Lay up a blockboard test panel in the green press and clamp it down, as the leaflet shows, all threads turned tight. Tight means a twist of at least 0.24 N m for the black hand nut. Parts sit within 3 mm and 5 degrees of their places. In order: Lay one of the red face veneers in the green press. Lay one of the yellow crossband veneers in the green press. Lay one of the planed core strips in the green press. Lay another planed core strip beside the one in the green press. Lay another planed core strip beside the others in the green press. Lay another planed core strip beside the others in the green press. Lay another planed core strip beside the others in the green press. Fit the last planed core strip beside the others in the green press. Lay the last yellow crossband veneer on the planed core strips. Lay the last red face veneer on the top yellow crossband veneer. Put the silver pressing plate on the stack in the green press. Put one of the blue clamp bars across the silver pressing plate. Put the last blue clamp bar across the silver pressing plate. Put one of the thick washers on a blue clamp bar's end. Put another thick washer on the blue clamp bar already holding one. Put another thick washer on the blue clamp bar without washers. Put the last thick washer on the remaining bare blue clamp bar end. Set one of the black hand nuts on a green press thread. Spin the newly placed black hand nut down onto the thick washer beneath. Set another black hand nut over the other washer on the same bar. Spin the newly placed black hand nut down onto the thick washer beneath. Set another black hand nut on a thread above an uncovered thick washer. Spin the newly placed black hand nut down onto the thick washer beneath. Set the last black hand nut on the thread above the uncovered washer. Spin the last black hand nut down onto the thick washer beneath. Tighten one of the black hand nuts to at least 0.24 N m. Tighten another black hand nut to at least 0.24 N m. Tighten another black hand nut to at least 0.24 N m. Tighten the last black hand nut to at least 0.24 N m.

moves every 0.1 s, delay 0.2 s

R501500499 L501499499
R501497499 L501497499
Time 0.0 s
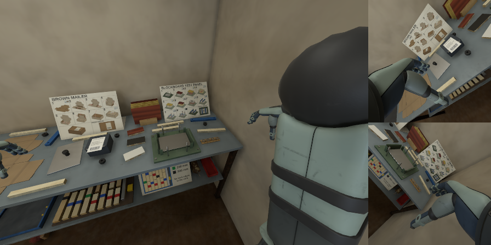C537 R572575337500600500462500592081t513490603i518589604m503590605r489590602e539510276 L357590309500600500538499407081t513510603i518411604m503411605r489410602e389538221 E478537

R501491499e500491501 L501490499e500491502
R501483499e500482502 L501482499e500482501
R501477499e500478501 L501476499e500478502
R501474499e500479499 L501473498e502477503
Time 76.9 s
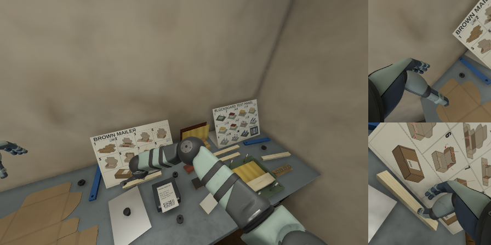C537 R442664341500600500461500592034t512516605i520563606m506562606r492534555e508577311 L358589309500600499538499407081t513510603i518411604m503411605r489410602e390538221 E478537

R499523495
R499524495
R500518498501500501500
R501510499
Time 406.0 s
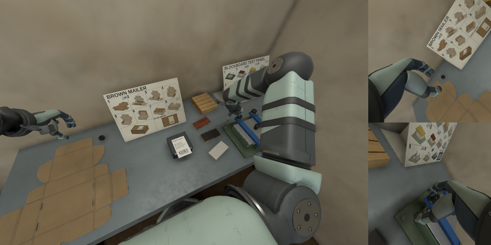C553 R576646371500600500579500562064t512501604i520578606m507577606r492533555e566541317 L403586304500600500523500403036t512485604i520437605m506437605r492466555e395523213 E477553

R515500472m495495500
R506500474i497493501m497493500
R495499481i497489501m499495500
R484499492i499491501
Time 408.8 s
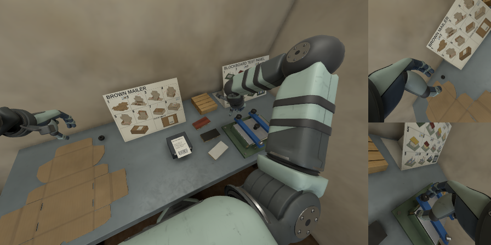C553 R572632367499600500579500562045t513511604i520568605m505569605r492533555e567531311 L403586304500600500523500403036t512485604i520437605m506437605r492466555e394523213 E477553

B501506503
B502516509
B503527516
B504537522
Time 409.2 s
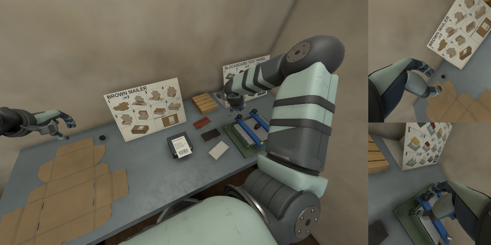C553 R571633367499600500579501562045t513511604i520568605m505569605r492533555e566531311 L403585303500600500523500403036t512485604i520437605m506437605r492466555e393523213 E477553

B504546527
B505553530
B505557533
B505559534
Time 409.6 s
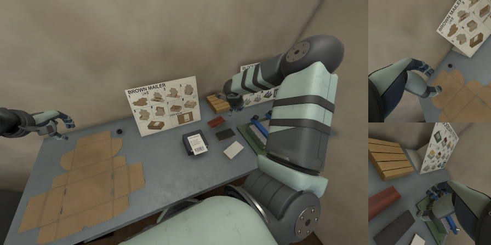C553 R571632367499600500578501562045t513511604i520568605m505569605r492533555e570530311 L402586303500600500523500403036t512485604i520437605m506437605r492466555e396524214 E477553

B505559535
B505557533
B505554531
B505548528
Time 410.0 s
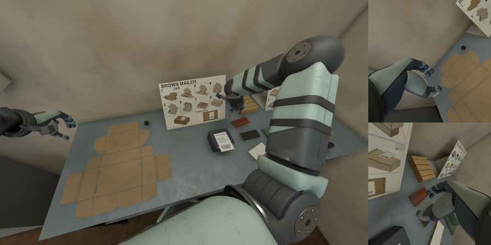C553 R572632367499600500579500562045t513511604i520568605m505569605r492533555e572530311 L403586303500600500523500403036t512485604i520437605m506437605r492466555e398523215 E477553

R502500499 B504539523
B503529517
B502519511
hold
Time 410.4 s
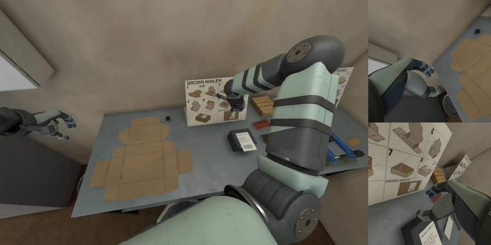C553 R573632367500600500579500562045t513511604i520568605m505569605r492533555e571530312 L404586304501600500523500403036t512485604i520437605m506437605r492466555e398523214 E477553

hold
hold
hold
hold
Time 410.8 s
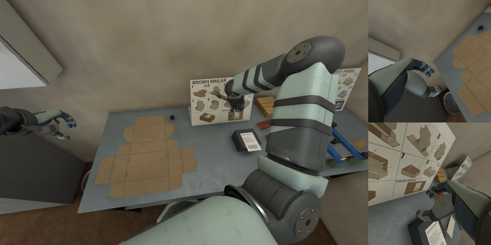C553 R573632367499600500579500562045t513511604i520568605m505569605r492533555e567531312 L404586304500600500523500403036t512485604i520437605m506437605r492466555e395523213 E477553

hold
hold
hold
hold
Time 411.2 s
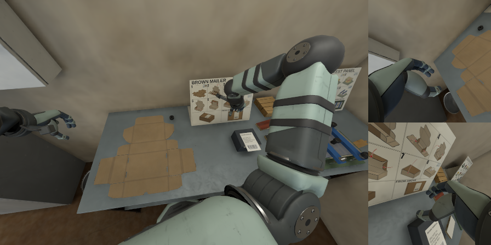C553 R572632367499600500579500562045t513511604i520568605m505569605r492533555e567531311 L403586304500600500523500403036t512485604i520437605m506437605r492466555e395523213 E477553

R489502499500497500500
R474503499500493500500
R460505498500489500500
R450506498500486500500
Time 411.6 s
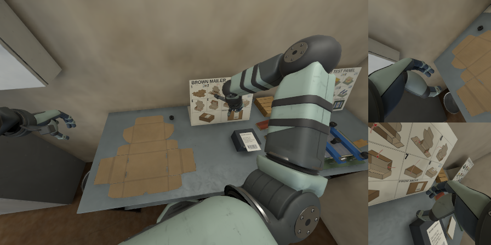C553 R568633367499600500576501565045t513511604i520568605m505569605r492533555e565531312 L403586304500600500523500403036t512485604i520437605m506437605r492466555e394523213 E477553

R447507498500483500500
R450507498500481500500
R453506498501481500500
R455506498501482500500
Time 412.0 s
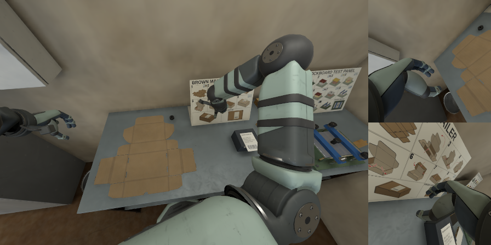C553 R547636366500600500559501580045t513511604i520568605m505569605r492533555e555531314 L403586304500600500523500403036t512485604i520437605m506437605r492466555e395523213 E477553

R456507499500481500500
R456506501500481500500
R457506503500481500500
R458507506500481501500
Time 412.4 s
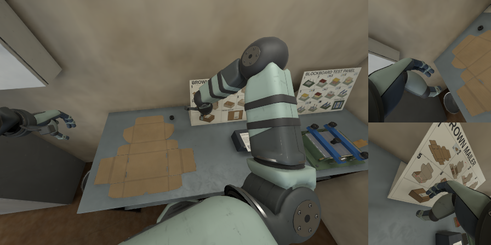C553 R526639366500600500534500594045t513511604i520568605m505569605r492533555e545533316 L403586304500600500523500403036t512485604i520437605m506437605r492466555e395523213 E477553

R459508510500481501500
R460508513500482500500
R461508517500482500500
R459509520500481501500
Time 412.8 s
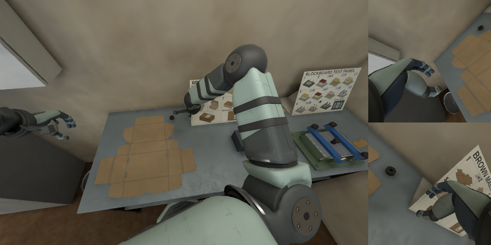C553 R507643370500600500506500600045t513511604i520568605m505569605r492533555e537536317 L403586304500600500523500403036t512485604i520437605m506437605r492466555e395523213 E477553

R458511523500481501500
R459513525501482501500
R463518523501484500500
R469521519500486500500
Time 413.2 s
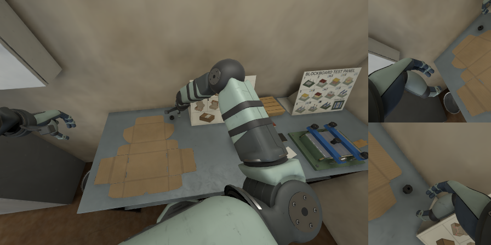C553 R489648379500600499477501597045t513511604i520568605m505569605r492533555e529545319 L403586303500600500523500403036t512485604i520437605m506437605r492466555e395523213 E477553

R481518511500491501500
R494512504501496501500
R500507500
R502503499
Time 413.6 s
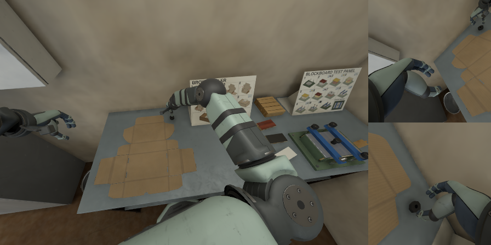C553 R477656386500600500461501592045t513511604i520568605m505569605r492533555e522560321 L404586303500600500523500403036t512485604i520437605m506437605r492466555e395523212 E477553

R501501499500500500500
hold
hold
hold
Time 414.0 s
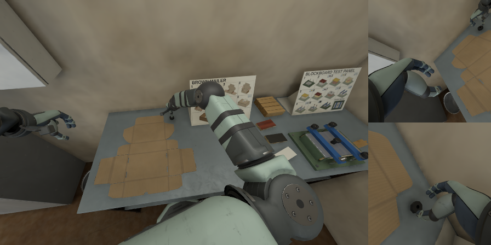C553 R477658387500600500460500592045t513511604i520568605m505569605r492533555e521563321 L403586303500600500523500403036t512485604i520437605m506437605r492466555e395523213 E477553

R502499499
hold
R502499499
R503499500
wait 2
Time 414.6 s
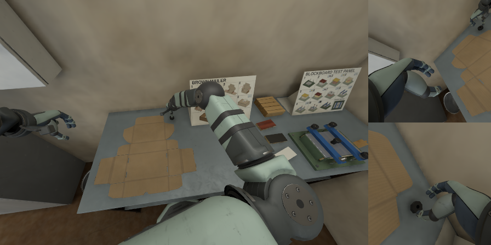C553 R477658387500600500460500592045t513511604i520568605m505569605r492533555e521563321 L403586303500600500523500403036t512485604i520437605m506437605r492466555e395523213 E477553

hold
R504511499500507501500
R507522499500513501500
R506524499500510500500
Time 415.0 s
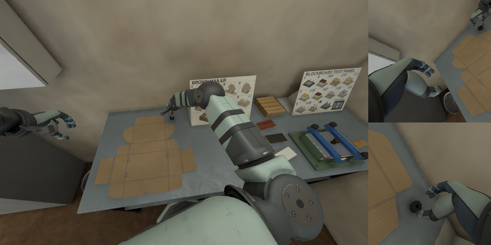C553 R478658387500600500462500592045t513511604i520568605m505569605r492533555e521563321 L403586303500600500523500403036t512485604i520437605m506437605r492466555e395523213 E477553

R503519500500505500500
R502511499
hold
hold
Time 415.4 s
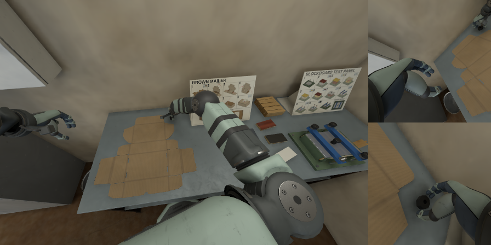C553 R479668387500600499474500596045t513511604i520568605m505569605r492533555e519571321 L403586303500600500523500403036t512485604i520437605m506437605r492466555e395523212 E477553

R501499499t500502500i500498500m500498500
Rt500505500i500495500m500495500
Rt500509500i500492500m500492500
Rt500511500i500490500m500490500
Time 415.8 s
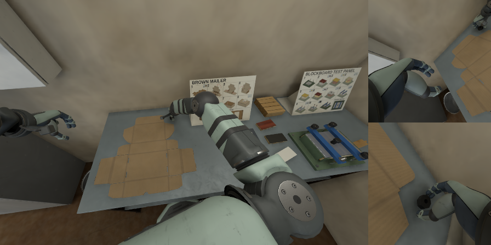C553 R479669387500600500474500596044t513511604i520567605m505568605r492533555e519572321 L403586303500600500523500403036t512485604i520437605m506437605r492466555e395523213 E477553

Rt500511500i500489500m500489500
Rt501500500i500499500m500500499
Rt501506498i499497499m500500499r500500499
Rt502513496i499495498m500497498r500500497
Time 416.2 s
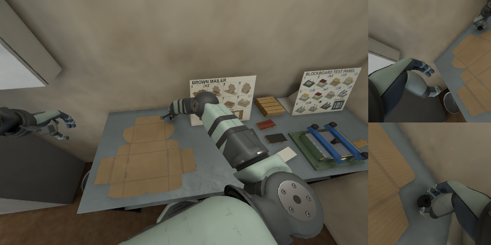C553 R479669387500600500474500596027t512519605i520559606m505557606r492533555e519572321 L403586303500600500523500403036t512485604i520437605m506437605r492466555e395523213 E477553

Rt501514496i499493498m500495498
Rt501514497i499490498m500492498
Rt501510498i499491498m500494499r500500498
Rr500500498
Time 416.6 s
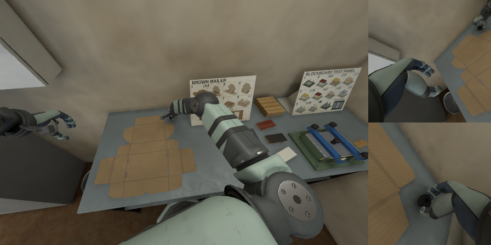C553 R479669387500600500474500596025t513521604i520560605m505558604r492533553e519572321 L403586303500600500523500403036t512485604i520437605m506437605r492466555e395523213 E477553

Rt502512497r500500498
R501497499r500500498
R502488499500499500500
R503478498500496500500r500501498
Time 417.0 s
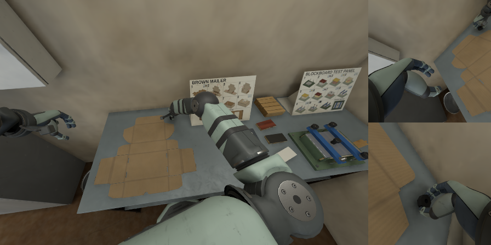C553 R479669387500600500474500596025t513520604i520559605m505557605r492533551e519572321 L403586303500600500523500403036t512485604i520437605m506437605r492466555e395523213 E477553

R509471492500487500500
R516468484500477500500
R520471480500472500500t501513497r500501499
R522477478500470500500t501515496i499491498m500495498
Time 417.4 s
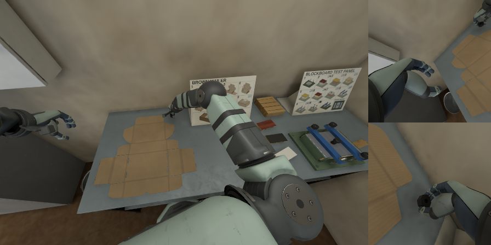C553 R482659385500600500460500592025t513520604i520559605m505557605r492534548e523563322 L404586303500600500523500403036t512485604i520437605m506437605r492466555e395523212 E477553

R521482478500469500500t502517496i499490498m500494498
R520484478499469500500t502517495m500493497r500501499e530487501
R520485479499469500500e527491500
R521485479499469501500
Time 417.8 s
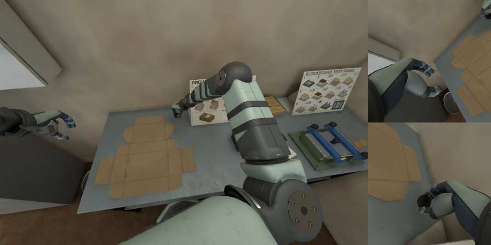C553 R490649376500600501424500565025t512521604i521559605m505557605r492535548e535548322 L403586303500600500523500403036t512485604i520437605m506437605r492466555e394523213 E477553

R521486478499469500500
R521485478500469500500
R521484477500469500500
R522484476499470500500
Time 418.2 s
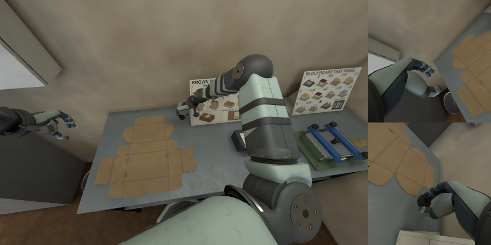C553 R498642366500600500403500524024t512521604i521559606m505557605r492536547e546543321 L403586303500600500523500403036t512485604i520437605m506437605r492466555e395523213 E477553

R522484477499472500500
R522485478500475500500t503517496i498489497
R517488482500482499500
R511491488499489499500
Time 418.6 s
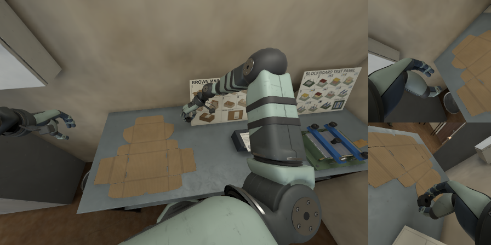C553 R508635357499600500402499480024t512521604i521559606m505557605r492536547e550539319 L403586303500600500523500403036t512485604i520437605m506437605r492466555e395523213 E477553

R506495493499494500500t502514496i498491497m500495498
R503497496500497500500t502512497i498492498m500496499
hold
hold
